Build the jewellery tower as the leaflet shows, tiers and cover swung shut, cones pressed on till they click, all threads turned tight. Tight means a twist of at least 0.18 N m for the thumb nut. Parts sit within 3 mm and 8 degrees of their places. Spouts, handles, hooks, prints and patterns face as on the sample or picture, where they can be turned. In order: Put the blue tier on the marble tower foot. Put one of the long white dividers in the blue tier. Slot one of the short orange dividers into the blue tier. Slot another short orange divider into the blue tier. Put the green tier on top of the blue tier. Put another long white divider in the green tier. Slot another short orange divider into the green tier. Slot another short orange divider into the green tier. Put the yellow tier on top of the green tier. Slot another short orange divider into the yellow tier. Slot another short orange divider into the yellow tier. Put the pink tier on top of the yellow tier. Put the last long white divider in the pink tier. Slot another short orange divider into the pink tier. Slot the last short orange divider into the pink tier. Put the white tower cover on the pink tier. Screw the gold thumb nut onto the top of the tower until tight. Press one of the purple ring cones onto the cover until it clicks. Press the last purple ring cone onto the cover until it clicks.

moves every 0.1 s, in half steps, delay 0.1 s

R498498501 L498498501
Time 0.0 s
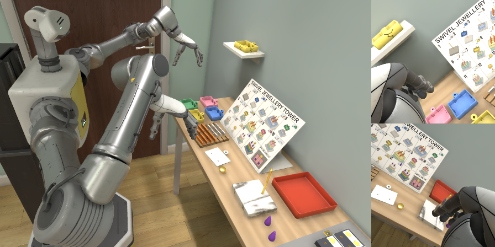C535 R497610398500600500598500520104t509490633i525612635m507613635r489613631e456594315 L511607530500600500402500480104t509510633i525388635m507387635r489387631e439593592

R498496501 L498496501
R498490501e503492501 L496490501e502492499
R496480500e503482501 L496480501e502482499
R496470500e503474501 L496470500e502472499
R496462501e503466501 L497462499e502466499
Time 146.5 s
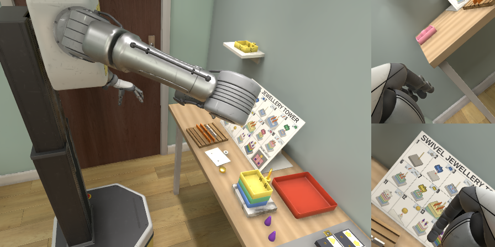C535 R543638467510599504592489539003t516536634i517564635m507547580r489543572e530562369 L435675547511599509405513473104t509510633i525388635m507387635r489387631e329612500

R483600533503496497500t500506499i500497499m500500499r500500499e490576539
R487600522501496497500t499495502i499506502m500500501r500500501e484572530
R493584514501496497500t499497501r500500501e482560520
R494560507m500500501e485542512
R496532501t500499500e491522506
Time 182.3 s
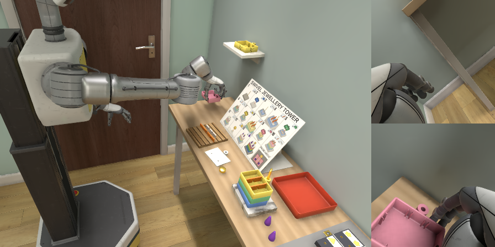C535 R552659545501600500595499532068t512509634i526593636m507593635r489544564e509599448 L415716553511599509404513473104t509510633i525388635m507387635r489387631e308653506

R504482385t501524498r500501498e530490387
R504482385t501524498e523488390
R504482385499502503500t502524498r500502499e515486393
R504482385t502525498e508484391
R504482385t502525498e501482390
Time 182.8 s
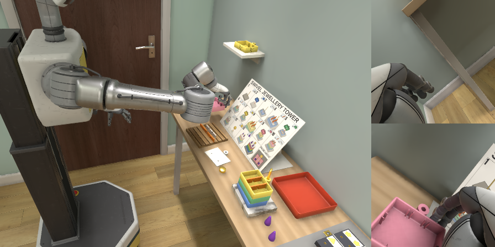C535 R553655514501600501595499531068t512508634i525593635m507593635r489546561e516597417 L415716553511599509404513473104t509510633i525388635m507387635r489387631e308653506

R504482385t501525498e495484395
R504484385499502503500t501524498e488482393
R504482386t501524498e481476393
R504482386t501524498e476476396
R504482385t501525498e468476397 Le502502499
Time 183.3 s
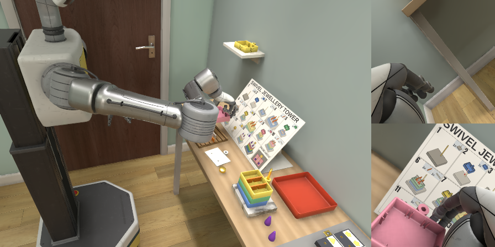C535 R554651484500600501595499530068t512508634i525593635m507593635r489547560e514592388 L415716553511599509404513473104t509510633i525388635m507387635r489387631e308653506

R504482385501502502500t501525498e463474401
R504480386t501525498e458472405
R503484389t501524498e453472409
R503482389t501524498e446466414
R502482387498502501500t501524498e442460420
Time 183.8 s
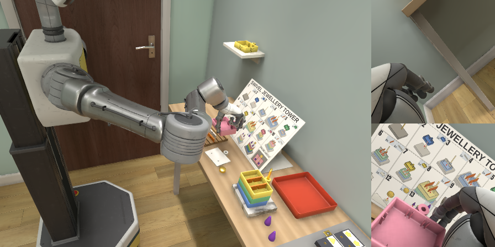C535 R555646454500600501596500529068t512508634i525593635m507593635r489547560e503585361 L415716553511599509404513473104t509510633i525388635m507387635r489387631e308653506

R502480387t501524498 Le500502500
R501478390500502500500t501524498
R503478389t501525498
R503484389t501525498
R504480391500502500500t501524498
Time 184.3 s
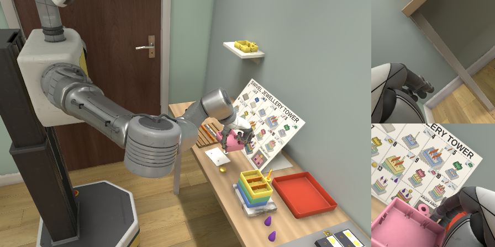C535 R556642424500600501596500528068t512508634i525593635m507593635r489547560e486574341 L415716553511599509404513473104t509510633i525388635m507387635r489387631e308653506

R503480389t501524498
R501480390500502500500t501524498
R502480392t501525498
R504480395500502500500t501525498
R502484418t501524498
